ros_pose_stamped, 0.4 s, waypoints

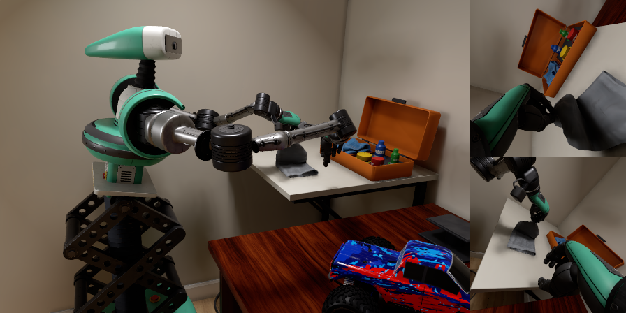R 583 -293 115, 15 30 -94, 43 84 34, 30, tips 15 25 125, 21 70 125, 4 69 125, -13 70 122, -27 71 109. L 605 -25 107, 27 43 -86, -96 12 -25, 0, tips 15 -40 125, 21 -57 126, 3 -51 127, -12 -47 122, -27 -49 110. Base. Camera -102 -1298 498, 33 89 -31, 94 -35 1
right_pose: {position: {x: 0.5826, y: -0.2929, z: 0.1153}, orientation: {x: 0.229, y: 0.958, z: 0.168, w: 0.036}}
right_gripper: {position: 0.0299}
right_thumb: {thumb_x: 0.0150, thumb_y: 0.0245, thumb_z: 0.1245}
right_index: {index_x: 0.0208, index_y: 0.0696, index_z: 0.1254}
right_middle: {middle_x: 0.0037, middle_y: 0.0692, middle_z: 0.1253}
right_ring: {ring_x: -0.0126, ring_y: 0.0697, ring_z: 0.1217}
right_little: {little_x: -0.0273, little_y: 0.0715, little_z: 0.1089}
left_pose: {position: {x: 0.6053, y: -0.0247, z: 0.1075}, orientation: {x: -0.662, y: 0.702, z: 0.063, w: 0.254}}
left_gripper: {position: 0.0000}
left_thumb: {thumb_x: 0.0153, thumb_y: -0.0398, thumb_z: 0.1247}
left_index: {index_x: 0.0212, index_y: -0.0565, index_z: 0.1255}
left_middle: {middle_x: 0.0032, middle_y: -0.0508, middle_z: 0.1265}
left_ring: {ring_x: -0.0125, ring_y: -0.0467, ring_z: 0.1216}
left_little: {little_x: -0.0272, little_y: -0.0487, little_z: 0.1095}
base: {forward: 0.0000, left: 0.0000, turn_left: 0.000}

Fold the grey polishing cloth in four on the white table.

right_pose: {position: {x: 0.5826, y: -0.2930, z: 0.1152}, orientation: {x: 0.229, y: 0.958, z: 0.168, w: 0.036}}
right_gripper: {position: 0.0300}
right_thumb: {thumb_x: 0.0149, thumb_y: 0.0239, thumb_z: 0.1246}
right_index: {index_x: 0.0208, index_y: 0.0694, index_z: 0.1253}
right_middle: {middle_x: 0.0039, middle_y: 0.0689, middle_z: 0.1253}
right_ring: {ring_x: -0.0126, ring_y: 0.0697, ring_z: 0.1216}
right_little: {little_x: -0.0278, little_y: 0.0718, little_z: 0.1091}
left_pose: {position: {x: 0.6001, y: -0.0742, z: 0.0889}, orientation: {x: -0.601, y: 0.724, z: 0.096, w: 0.325}}
left_gripper: {position: 0.0003}
left_thumb: {thumb_x: 0.0162, thumb_y: -0.0522, thumb_z: 0.1202}
left_index: {index_x: 0.0207, index_y: -0.0505, index_z: 0.1234}
left_middle: {middle_x: 0.0041, middle_y: -0.0445, middle_z: 0.1234}
left_ring: {ring_x: -0.0125, ring_y: -0.0466, ring_z: 0.1216}
left_little: {little_x: -0.0271, little_y: -0.0487, little_z: 0.1095}
base: {forward: -0.0001, left: 0.0000, turn_left: 0.000}
